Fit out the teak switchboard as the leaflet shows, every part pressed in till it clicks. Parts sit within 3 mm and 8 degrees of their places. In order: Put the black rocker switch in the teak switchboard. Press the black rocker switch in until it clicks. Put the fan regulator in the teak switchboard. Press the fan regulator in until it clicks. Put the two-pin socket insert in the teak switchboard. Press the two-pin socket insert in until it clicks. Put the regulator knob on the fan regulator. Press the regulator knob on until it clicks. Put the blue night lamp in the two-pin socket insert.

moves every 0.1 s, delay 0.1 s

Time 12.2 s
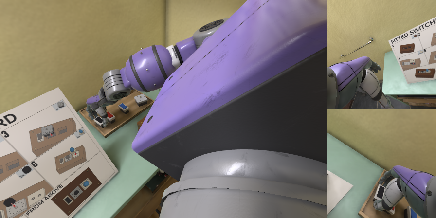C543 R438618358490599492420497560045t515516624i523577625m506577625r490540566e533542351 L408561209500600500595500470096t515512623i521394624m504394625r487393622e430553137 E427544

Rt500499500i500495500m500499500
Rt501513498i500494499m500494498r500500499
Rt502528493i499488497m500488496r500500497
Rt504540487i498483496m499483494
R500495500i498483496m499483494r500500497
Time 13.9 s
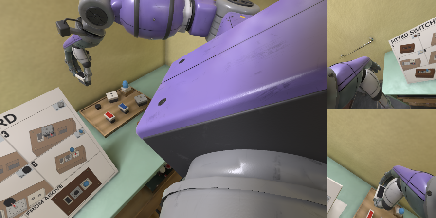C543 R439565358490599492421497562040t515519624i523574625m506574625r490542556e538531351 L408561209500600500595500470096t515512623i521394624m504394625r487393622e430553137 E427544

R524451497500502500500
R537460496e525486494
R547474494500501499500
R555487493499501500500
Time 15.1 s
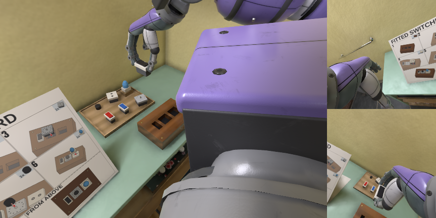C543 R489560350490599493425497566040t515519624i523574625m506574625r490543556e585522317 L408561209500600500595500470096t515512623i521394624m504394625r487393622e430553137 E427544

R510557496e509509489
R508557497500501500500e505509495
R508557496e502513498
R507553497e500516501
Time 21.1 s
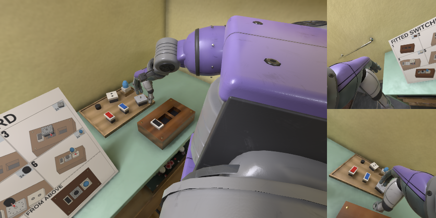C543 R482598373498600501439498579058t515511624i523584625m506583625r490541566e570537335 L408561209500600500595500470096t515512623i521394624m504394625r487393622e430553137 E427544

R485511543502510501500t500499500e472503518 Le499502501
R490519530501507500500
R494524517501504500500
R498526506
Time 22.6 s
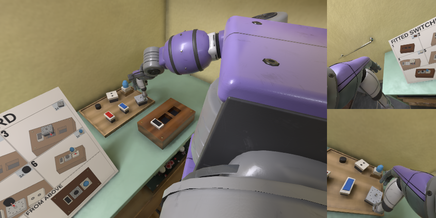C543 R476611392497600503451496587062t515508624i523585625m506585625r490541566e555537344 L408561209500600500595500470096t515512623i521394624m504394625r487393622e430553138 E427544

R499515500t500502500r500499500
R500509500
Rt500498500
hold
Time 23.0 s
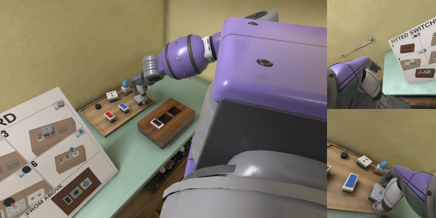C543 R475617391497600503451496587057t515511624i523584625m506583625r490540566e552537346 L408561209500600500595500470096t515512623i521394624m504394625r487393622e430553138 E427544

Rr500501500
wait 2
Rt500505500i500495500m500495500
hold
Rt500505500i500495500m500495500
Rt500504500i500495500m500495500
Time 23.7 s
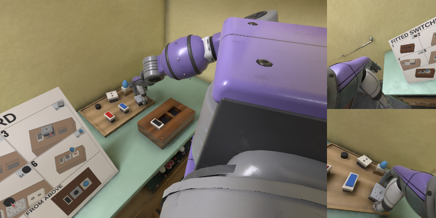C543 R475617391497600503451496587051t515513624i523580625m506580625r490541566e553537346 L408561209500600500595500470096t515512623i521394624m504394625r487393622e430553138 E427544

Rt500504500i500495500m500495500
Rt500504500i500495500m500495500
Rt500499500i500495500m500500501
Rt500507499i500497499m500497499r500500499
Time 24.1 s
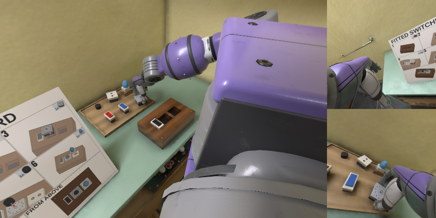C543 R475617391497600503451496587044t515516624i523575625m506575625r490541566e553537346 L408561209500600500595500470096t515512623i521394624m504394625r487393622e430553138 E427544

Rt502523495i499491498m500490497r500500497
Rt503537489i498485496m499484494
R500495500t504538488i498482496m499483494r500500497
R500486500t504538487i498480495m499481493r500500497
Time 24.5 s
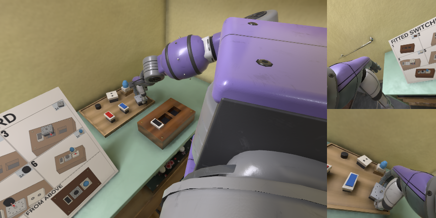C543 R475617391497600503451496587040t515519624i523574625m506574625r490541564e553537346 L408561209500600500595500470096t515512623i521394624m504394625r487393622e430553138 E427544

R501474499
R501462499r500500497e515501492
R506456493500498500500t503537487m500481494r500501497e521503489
R513458483499495500500
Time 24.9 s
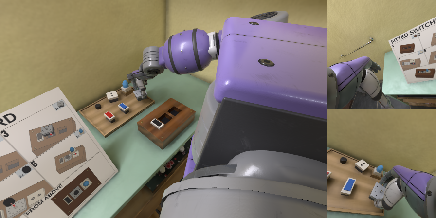C543 R476608391497600503451496587040t515519624i523574625m506574625r490541561e557537344 L408561209500600500595500470096t515512623i521394624m504394625r487393622e430553138 E427544

R522470472499493499500r500501497
R527484465500491499500
R531495460500489500500e540501467
R533500457500488500500r500501499e540501462
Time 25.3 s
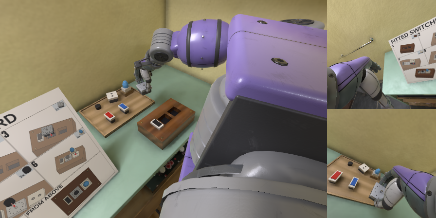C543 R483595381498600503443496582040t515519624i523574625m507574625r490542557e569537335 L408561209500600500595500470096t515512623i521394624m504394625r487393622e430553137 E427544

R532501457499489500500e537499460
R532503458499489500500
R527508465499491500500
R518516476499494500500
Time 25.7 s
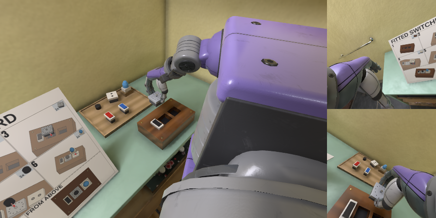C543 R496595364497600503431496572040t515519624i523574625m507574625r490543556e584537319 L408561209500600500595500470096t515512623i521394624m504394625r487393622e430553137 E427544

R509523487
R503522496500499500500e501510497
R501516499500499500500e499509500
hold
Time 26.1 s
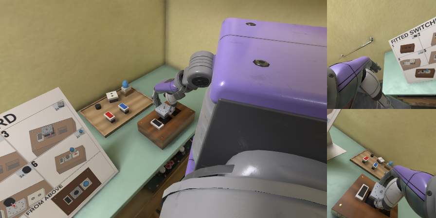C543 R501603357497600503427496568040t515519624i523574625m507574625r490543556e589537312 L408561209500600500595500470096t515512623i521394624m504394625r487393622e430553137 E427544

R500502500
hold
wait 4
R502504498499501500500
R504509497e500496500
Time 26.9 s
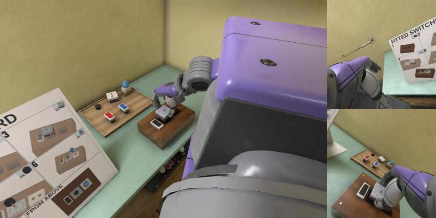C543 R501605357497600502427496568040t515519624i523574625m507574625r490543556e588539313 L408561209500600500595500470096t515512623i521394624m504394625r487393622e430553137 E427544

R503511498e498494503
R501509499e498495504
R500505500499500500500e498499503
Re498500502
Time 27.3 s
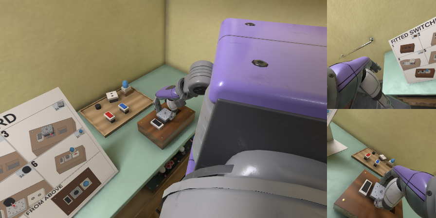C543 R502608356497600502427497568040t515519624i523574625m507574625r490543556e588537313 L408561209500600500595500470096t515512623i521394624m504394625r487393622e430553137 E427544

hold
hold
hold
R500503500
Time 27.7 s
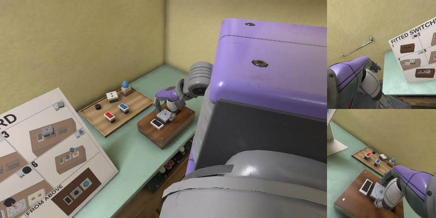C543 R502609356497600501427497568040t515519624i523574625m507574625r490543556e588537314 L408561209500600500595500470096t515512623i521394624m504394625r487393622e430553137 E427544

R500506500
R500507500
R500507499t502529492i499485497m499485496
Rt501510498i500495499m500495499
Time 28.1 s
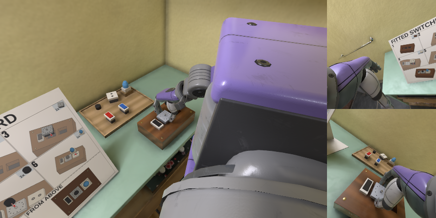C543 R502611356497600501427497568040t515519624i523574625m507574625r490543556e587538314 L408561209500600500595500470096t515512623i521394624m504394625r487393622e430553137 E427544

Rt500499500i500501500m500501500
R500502500i500501500
Rt500498500i500501500m500501500
Rt500497500i500502500m500502500
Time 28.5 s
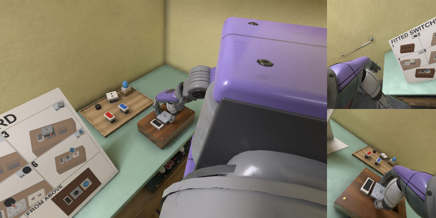C543 R502611356497600501427497568043t515518624i523576625m506576626r490543556e587538314 L408561209500600500595500470096t515512623i521394624m504394625r487393622e430553137 E427544

Rt501493500i500505500m500505500r500499501
Rt501492500i500507500m500506499r500499505
Rt501492501i500504500m500503500
Rt501493501i501500500r500499505
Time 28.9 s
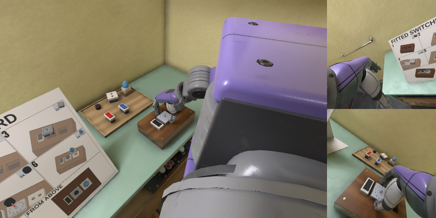C543 R502612356497600501427497568050t515515624i523581625m507581625r490542558e587538315 L408561209500600500595500470096t515512623i521394624m504394625r487393622e430553137 E427544

Ri500498500m500499500r500499505
R501499500
R501495500500500499500t500501500i500497500m500497500r500499504
R500492500t500510500i500492500m500492500
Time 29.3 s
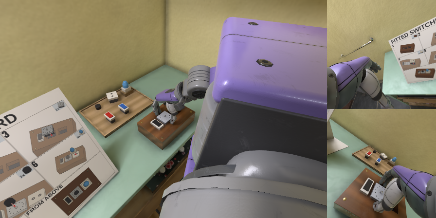C543 R502611356497600500427498568055t515510625i524581625m507581625r490541564e587538315 L408561209500600500595500470096t515512623i521394624m504394625r487393622e430553137 E427544

R499492500t499512500i500488500m500488500
Rt500512500i500488500m500488500
R500498501t500510500i500495500m500495500
Rt500503500i500496500m500496500
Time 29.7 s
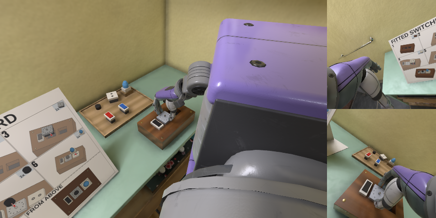C543 R502609356498600501427498568034t515521625i524570625m506570625r490540566e587536315 L408561209500600500595500470096t515512623i521394624m504394625r487393622e430553137 E427544

Rt500504500i500495500m500495500
Rt500505500
Ri500496500m500496500
Rt500502500i500499500m500499500
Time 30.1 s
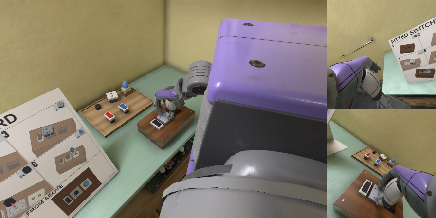C543 R502608357498600501427498568021t515528625i524563626m506564625r490540566e587536315 L408561209500600500595500470096t515512623i521394624m504394625r487393622e430553137 E427544

Rt500507498i499496499m500496499r500500499
Rt501514496i499493498m499493497r500500497
R500503500t501515495i499492498m499492497
R500508500t500497501i501502501m500502501r500500501
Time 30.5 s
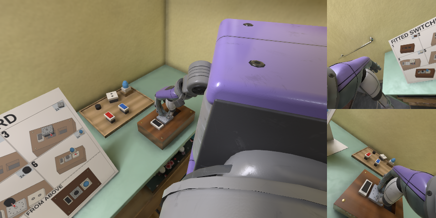C543 R502609357498600501427498568010t515535623i523559625m506560624r490540565e587536315 L408561209500600500595500470096t515512623i521394624m504394625r487393622e430553137 E427544

R500511500
R500514500t499490503i501507502
R500516501499500499500t499489504i501508502m501505502
R501516501t499488504i501509502
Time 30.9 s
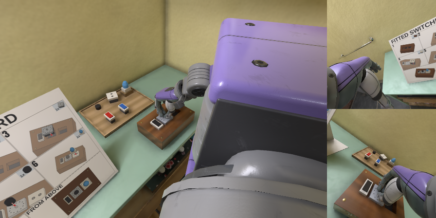C543 R501610357497600501427497568004t515538622i523556624m506558624r490540566e587537316 L408561209500600500595500470096t515512623i521394624m504394625r487393622e430553138 E427544

R501512501t499487504i501510502m501506502
R501504501t500486504i502510502
R501496501t500484504m500506502e502499497
R502490501t500485504i501506502m500504502
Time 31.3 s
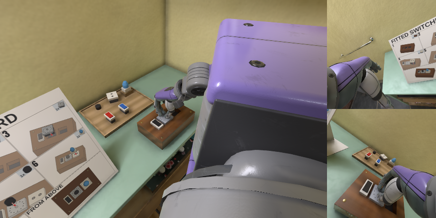C543 R501609357498600500427498568010t515536623i523562625m507561625r490540566e587536316 L408562209500600500595500470096t515512623i521394624m504394625r487393622e430553138 E427544

R501489500t500490502i500498500m499500500
R500493500t500504499i499495499m500498499
R500498500t500509498m500497499
Rt500509498
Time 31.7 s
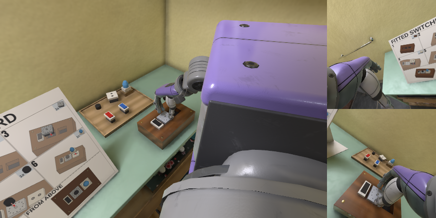C543 R502606357498600500427498568027t515523627i524565626m506564626r490540566e587534315 L408561209500600500595500470096t515512623i521394624m504394625r487393622e430553138 E427544

Ri500499500
Ri500499500
hold
hold
R498490501500499500500
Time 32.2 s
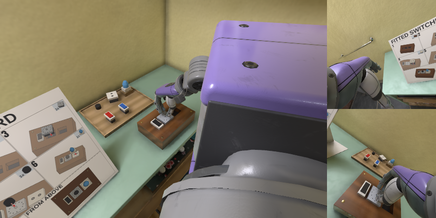C543 R502605357498600500427498568016t515531625i524562625m507562625r490540566e588534314 L408561209500600500595500470096t515512623i521394624m504394625r487393622e430553138 E427544

R494480504500497500500t500497500i500503500m500503500
R484480511501491499500t500492500i500508500m500508500
R473486518502485498500t500487500i500514500m500513500e481490528
R465492522502482499500t500483500i500517500m500517500
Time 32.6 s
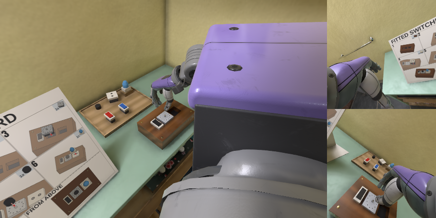C543 R498599360499600501421499562025t515527625i524567625m507567625r490540566e586529317 L408561209500600500595500470096t515512623i521394624m504394625r487393622e430553138 E427544

R464497523503481499500t500484500i500516500m500516500
R463500523503480499500
R465500523503480499500e467504530
R464500524503480500500e467509527
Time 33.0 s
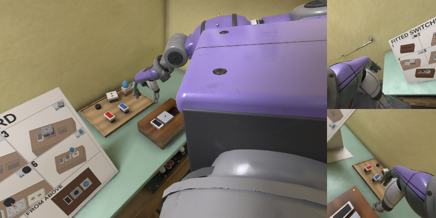C543 R483598369500600504408499538060t515510625i524584625m507584625r490540566e574528332 L408561209500600500595500470096t515512623i521394624m504394625r487393622e430553138 E427544

R465500524503480500500
R465500523503480500500
R464499524504480500500
R464501523504480500500
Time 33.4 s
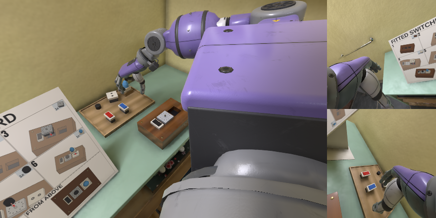C543 R468597379499600508401498510061t515509625i524585625m507585625r490540566e559531342 L408561209500600500595500470096t515512623i521394624m504394625r487393622e430553138 E427544

R464500523503480501500
R464500524503480501500
R465501524504480501500
R466506523504481501500
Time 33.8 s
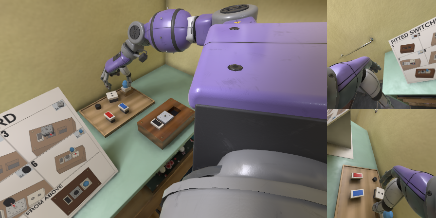C543 R454598389496599511402498482061t515509625i524585625m507585625r490540566e541534350 L408561209500600500595500470096t515512623i521394624m504394625r487393622e430553137 E427544

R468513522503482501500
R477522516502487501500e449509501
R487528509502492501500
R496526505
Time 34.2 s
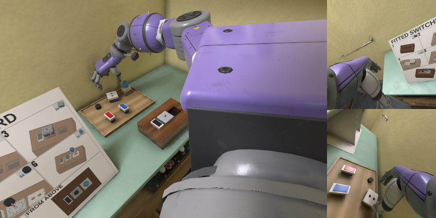C543 R442604396491599512408497460061t515509625i524585625m507585625r490540566e518538352 L408561209500600500595500470096t515512623i521394624m504394625r487393622e430553137 E427544

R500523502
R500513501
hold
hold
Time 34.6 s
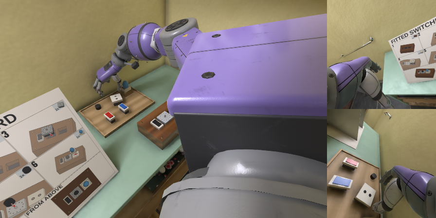C543 R441612397491599513409497459061t515509625i524585625m507585625r490540566e512542352 L408561209500600500595500470096t515512623i521394624m504394625r487393622e430553137 E427544

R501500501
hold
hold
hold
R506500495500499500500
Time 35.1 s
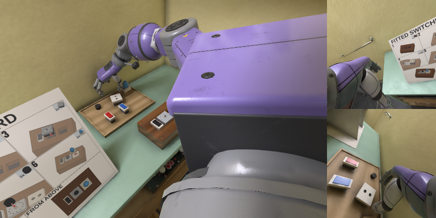C543 R441612397491599513409497459061t515509625i524585625m507585625r490540566e512542352 L408561209500600500595500470096t515512623i521394624m504394625r487393622e430553137 E427544

R512500490
R516499488500499500500
R513499490500498500500
R508500494
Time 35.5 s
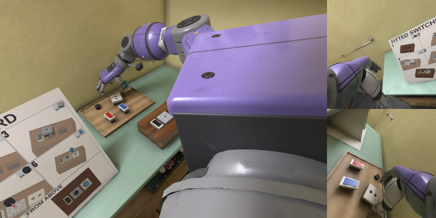C543 R446612393491599513409497458061t515509625i524585625m507585625r490540566e519540352 L408561209500600500595500470096t515512623i521394624m504394625r487393622e430553137 E427544

hold
R500500499
hold
hold
hold
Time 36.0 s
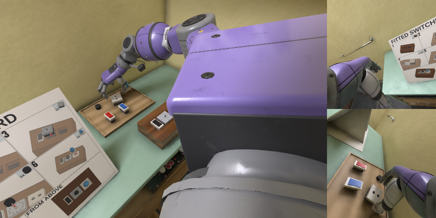C543 R447612392491599513410497457061t515509625i524585625m507585625r490540566e522540352 L408561209500600500595500470096t515512623i521394624m504394625r487393622e430553137 E427544

hold
R500507500
R500513499
R500515499t500505500i500497500m500497500r500500499
R500513499t500502500i500498500m500498500r500500499
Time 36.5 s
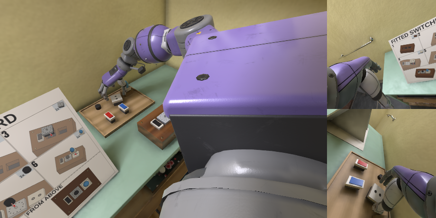C543 R447616392491599513410497457060t515509625i524585625m507585625r490540566e521541352 L408561209500600500595500470096t515512623i521394624m504394625r487393622e430553137 E427544

R500508500t500506500i500497500m500497500
Rt500499500i499500500m499500500r500500501
Ri500501500m500501500r500500501
Ri500501500m500501500
hold
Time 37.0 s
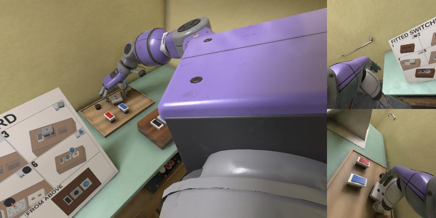C543 R447618392491599513410497457058t515511625i524583625m506583625r490540566e520542352 L408561209500600500595500470096t515512623i521394624m504394625r487393622e430553137 E427544

hold
Rt500504500i500495500m500495500
hold
Rt500504500i500495500m500495500
Rt500504500i500495500m500495500
Rt500504500i500495500m500495500
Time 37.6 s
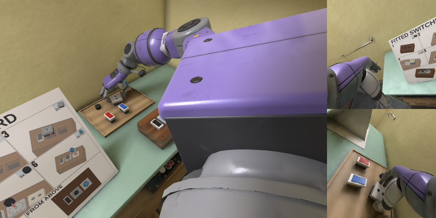C543 R447618392491599513410497457049t515514625i524578625m506578625r490540566e520542352 L408561209500600500595500470096t515512623i521394624m504394625r487393622e430553137 E427544

Rt500504500i500495500m500495500
Rt500500499i500495500m500495500
Rt501508499i500497500m500497499r500500499
Rt502523495i499491498m500491497r500500497
Rt503537489i498485496m499486494
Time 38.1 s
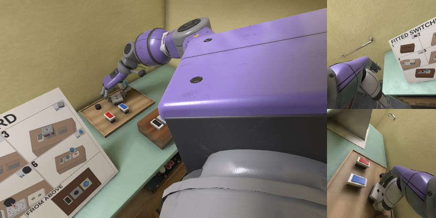C543 R447618392491599513410497457043t515515624i524573626m506573626r490540566e520542352 L408561209500600500595500470096t515512623i521394624m504394625r487393622e430553137 E427544

R500494500t503539487i498482495m499483494r500500497
R500485500t503539487i498480495m499481494r500500497
R501471500500501500500
R503458499r500500497
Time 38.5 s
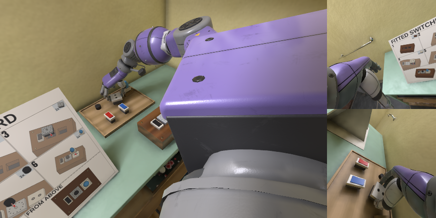C543 R447615392491599513410497457040t515519624i523574625m506574625r490540562e521541352 L408561209500600500595500470096t515512623i521394624m504394625r487393622e430553137 E427544

R510454496500505500500m500481493r500501497
R521460491500512500500
R531472488500517500500r500501497
R536486486499519500500
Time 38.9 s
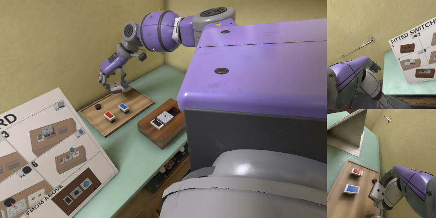C543 R452598390492599514406498465040t515519624i523573625m507573625r490541559e534535352 L408561209500600500595500470096t515512623i521394624m504394625r487393622e430553137 E427544

R536496485499519500500e549497484 Le500500499
R537499485499520500500r500501499
R536500485499520500500
R537500485499520500500
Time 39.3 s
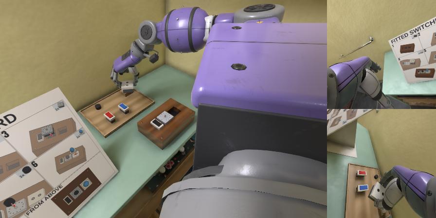C543 R466594385496599516400497491040t515519624i524573625m507573625r490542557e554533345 L408561209500600500595500470096t515512623i521394624m504394625r487393622e430553137 E427544

R536500485499520500500
R536500485499519500500e533488476
R536500485500519500500e530490475
R537500485500520500500e529491473
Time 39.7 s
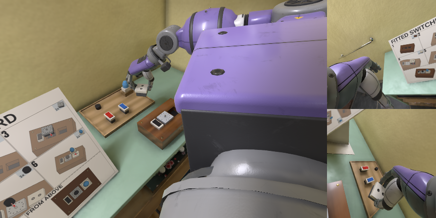C543 R481595378500599516402497519040t515519624i524573625m507573625r490542556e569528336 L408561209500600500595500470096t515512623i521394624m504394625r487393622e430553137 E427544

R536500485499520500500e526493473
R536500486499520500500e526497471
R537501486500520499500e526501469
R536501486500519499500e523505469
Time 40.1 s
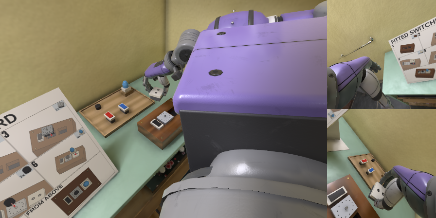C543 R497595372504599515411497546040t515519624i524573625m507573625r490542556e580525324 L408561209500600500595500470096t515512623i521394624m504394625r487393622e430553137 E427544

R532506487499517500500
R524516490499513500500
R515522494500509499500
R506522498
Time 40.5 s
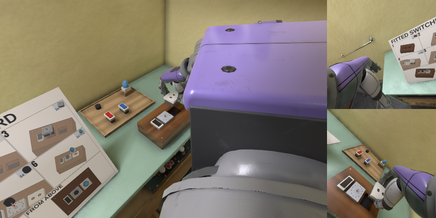C543 R510597367508599513425497566040t515519624i524573625m507573625r490542556e588528313 L408561209500600500595500470096t515512623i521394624m504394625r487393622e430553138 E427544

R501517500
hold
R500502500
hold
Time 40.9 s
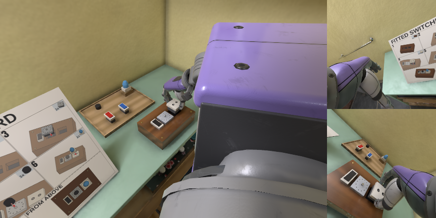C543 R511604366509599513427498568040t515519624i524573625m507573625r490542556e588532313 L408561209500600500595500470096t515512623i521394624m504394625r487393622e430553137 E427544

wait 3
Rt505538487r500501499
hold
hold
R500505500499501502500
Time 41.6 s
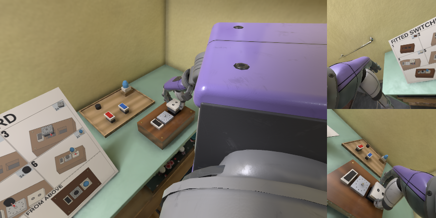C543 R511604366509599513427498568040t516519624i524573625m507573625r490543555e588531313 L408561209500600500595500470096t515512623i521394624m504394625r487393622e430553137 E427544

R500509501498501503500
R500511501
R500509501
R500506500
